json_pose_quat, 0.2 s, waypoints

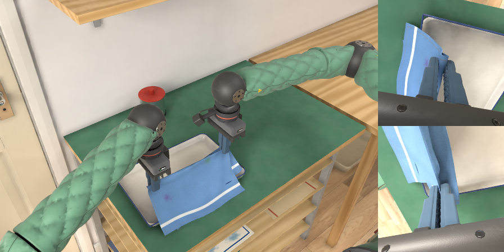R 609 3 121, 0 0 -100, 100 -1 0, 3. L 609 243 121, -1 0 -100, 100 0 -1, 10. Base. Camera 41 523 838, 63 -44 -64, -58 -82 -1
{"right": {"position": [0.609, 0.003, 0.121], "rotation": [0.001, -0.709, -0.705, 0.002], "gripper": 0.003}, "left": {"position": [0.609, 0.243, 0.121], "rotation": [0.002, -0.709, -0.705, 0.003], "gripper": 0.010}, "base": [0.000, 0.000, 0.000]}

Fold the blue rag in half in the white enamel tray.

{"right": {"position": [0.655, 0.004, 0.106], "rotation": [-0.002, -0.710, -0.705, -0.001]}, "left": {"position": [0.655, 0.242, 0.107], "rotation": [-0.001, -0.708, -0.706, 0.000], "gripper": 0.005}, "base": [0.000, 0.000, -0.001]}
